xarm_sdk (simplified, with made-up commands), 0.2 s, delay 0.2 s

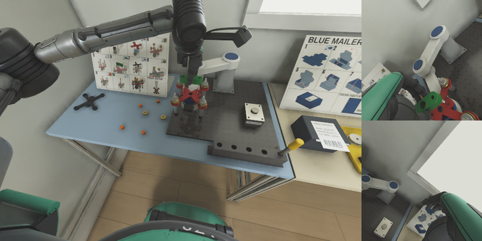R 478 -213 498, 0 -1 -100, 100 0 0, 96, tips 15 -12 123, 21 106 124, 4 106 125, -13 107 122, -28 104 102. L 517 61 216, 0 10 -100, -100 0 0, 19, tips 14 -29 124, 24 -63 125, 6 -63 125, -10 -42 56, -22 -42 51. Base. Head 11 45. Camera 139 16 482, 59 14 -80, 19 -98 -3
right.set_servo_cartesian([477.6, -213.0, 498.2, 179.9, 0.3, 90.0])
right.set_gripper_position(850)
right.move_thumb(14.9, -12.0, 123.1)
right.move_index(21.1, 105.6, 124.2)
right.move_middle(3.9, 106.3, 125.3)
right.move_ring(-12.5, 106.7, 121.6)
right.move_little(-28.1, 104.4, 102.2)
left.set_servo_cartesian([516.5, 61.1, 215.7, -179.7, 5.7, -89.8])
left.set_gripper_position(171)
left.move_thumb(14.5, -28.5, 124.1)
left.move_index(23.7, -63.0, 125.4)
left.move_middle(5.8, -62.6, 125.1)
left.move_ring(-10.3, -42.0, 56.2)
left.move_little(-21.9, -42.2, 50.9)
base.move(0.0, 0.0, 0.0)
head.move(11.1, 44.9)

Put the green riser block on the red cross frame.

right.set_servo_cartesian([477.8, -212.9, 498.1, 179.9, 0.3, 90.0])
left.set_servo_cartesian([517.4, 59.6, 206.4, -179.6, 5.2, -90.3])
left.set_gripper_position(39)
left.move_thumb(15.3, -42.4, 120.2)
left.move_index(22.7, -56.4, 123.6)
left.move_middle(5.5, -56.0, 122.5)
left.move_ring(-10.5, -42.2, 56.1)
left.move_little(-21.2, -41.4, 51.4)
